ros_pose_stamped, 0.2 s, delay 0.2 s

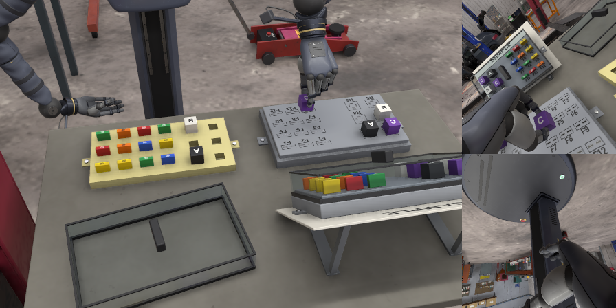R 60 -171 604, 5 98 20, -57 19 -80, 96, tips 15 -12 123, 21 106 124, 4 106 125, -13 107 122, -28 104 102. L 615 318 986, 4 0 -100, -100 2 -4, 13, tips 15 -27 124, 15 -66 125, 6 -45 63, -10 -43 56, -22 -41 51. Base. Camera 1436 -36 1666, -70 15 -70, 20 98 0
right_pose: {position: {x: 0.0598, y: -0.1708, z: 0.6037}, orientation: {x: -0.597, y: 0.208, z: 0.219, w: 0.743}}
right_gripper: {position: 0.0960}
right_thumb: {thumb_x: 0.0150, thumb_y: -0.0120, thumb_z: 0.1231}
right_index: {index_x: 0.0211, index_y: 0.1057, index_z: 0.1242}
right_middle: {middle_x: 0.0040, middle_y: 0.1063, middle_z: 0.1253}
right_ring: {ring_x: -0.0125, ring_y: 0.1067, ring_z: 0.1216}
right_little: {little_x: -0.0281, little_y: 0.1044, little_z: 0.1022}
left_pose: {position: {x: 0.6152, y: 0.3182, z: 0.9861}, orientation: {x: -0.698, y: 0.716, z: -0.015, w: 0.013}}
left_gripper: {position: 0.0127}
left_thumb: {thumb_x: 0.0148, thumb_y: -0.0275, thumb_z: 0.1238}
left_index: {index_x: 0.0149, index_y: -0.0658, index_z: 0.1251}
left_middle: {middle_x: 0.0063, middle_y: -0.0445, middle_z: 0.0627}
left_ring: {ring_x: -0.0101, ring_y: -0.0433, ring_z: 0.0558}
left_little: {little_x: -0.0217, little_y: -0.0415, little_z: 0.0512}
base: {forward: 0.0000, left: 0.0000, turn_left: 0.000}

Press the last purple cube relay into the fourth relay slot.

right_pose: {position: {x: 0.0598, y: -0.1710, z: 0.6037}, orientation: {x: -0.597, y: 0.208, z: 0.219, w: 0.743}}
left_pose: {position: {x: 0.6186, y: 0.4273, z: 0.9815}, orientation: {x: -0.698, y: 0.716, z: -0.014, w: 0.014}}
left_gripper: {position: 0.0000}
left_thumb: {thumb_x: 0.0181, thumb_y: -0.0591, thumb_z: 0.1111}
left_index: {index_x: 0.0207, index_y: -0.0345, index_z: 0.1111}
left_middle: {middle_x: 0.0063, middle_y: -0.0445, middle_z: 0.0626}
left_ring: {ring_x: -0.0102, ring_y: -0.0436, ring_z: 0.0556}
left_little: {little_x: -0.0209, little_y: -0.0406, little_z: 0.0521}
